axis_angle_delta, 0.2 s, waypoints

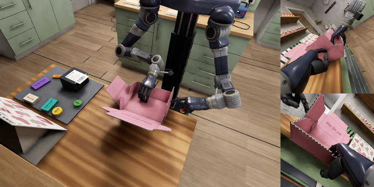R 443 -27 859, 46 3 -89, 89 6 46, 59, tips 15 10 124, 21 83 125, 4 85 125, -13 84 122, -27 86 110. L 470 191 910, 11 -37 -92, -25 89 -39, 0, tips 33 -78 94, 32 -121 116, 5 -41 64, -10 -37 58, -22 -37 55. Base. Camera 1066 196 1609, -62 -27 -73, -44 90 4

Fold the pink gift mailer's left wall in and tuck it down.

right position: 0.1 0.0 -1.2; rotation: -0.06 1.00 -0.01 2.6; gripper: 5.5; thumb: 0.0 -0.1 0.0; index: 0.0 0.0 0.0; middle: 0.0 -0.8 0.1; ring: 0.0 0.0 0.0; little: 0.0 0.0 0.0
left position: -0.4 4.0 -1.6; rotation: -0.61 0.20 0.77 1.4; gripper: 0.0; thumb: 0.0 0.0 0.0; index: -0.4 1.0 0.4; middle: 0.0 0.0 0.0; ring: 0.0 0.0 0.0; little: 0.1 0.0 0.0
base: 0.0 0.0 0.0
